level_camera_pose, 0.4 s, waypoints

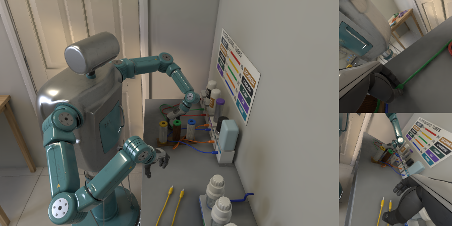R -29 743 650, 0 100 -1, 65 1 76, 58, tips 15 10 124, 21 83 125, 4 83 125. L 50 904 1124, 0 100 -2, 94 0 34, 8, tips 15 -36 123, 20 -59 125, 5 -58 124. Base. Camera 928, 2 58 81, 100 -3 0
R493686413500600499565501576058t500500500i500500500m500500500 L513726531500600498594500534008t500500500i500500500m500500500 B500500500

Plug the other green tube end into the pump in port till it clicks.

L522706533505600492586500550000t505465482i500525488m500512494
